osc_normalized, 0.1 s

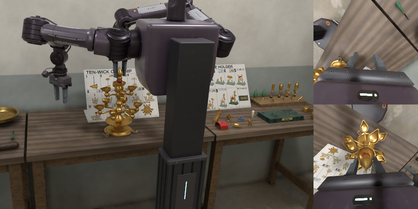R 410 130 1095, 0 0 -100, -50 86 0, 45. L 432 416 973, 0 0 -100, 83 56 0, 48. Base. Camera -1130 516 1536, 87 -34 -35, -34 -94 6

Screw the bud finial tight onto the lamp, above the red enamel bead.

[0.000, 0.000, 0.000, 0.001, 0.001, 0.329, 0.19, 0.000, 0.000, 0.000, 0.000, 0.000, 0.000, 0.13, 0.000, 0.000, 0.000]
